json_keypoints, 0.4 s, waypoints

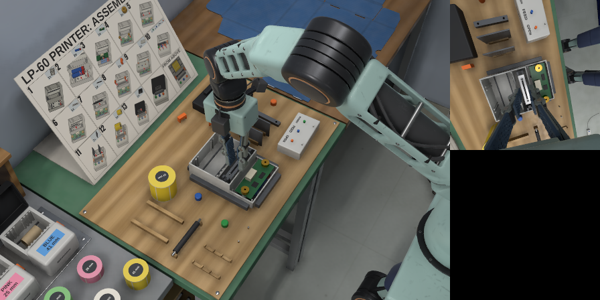R 505 -34 66, -10 0 -99, -99 1 10, 20. Base. Camera 120 628 1093, 32 -52 -79, -85 -53 0
{"arm": {"points": [517.5, -34.8, 184.9, 525.1, -34.5, 63.5, 485.4, -34.0, 67.6]}, "base": [0.0, 0.0, 0.000]}

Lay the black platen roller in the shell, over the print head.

{"arm": {"points": [517.5, -34.8, 194.0, 530.1, -34.5, 72.0, 480.5, -33.9, 77.1]}}
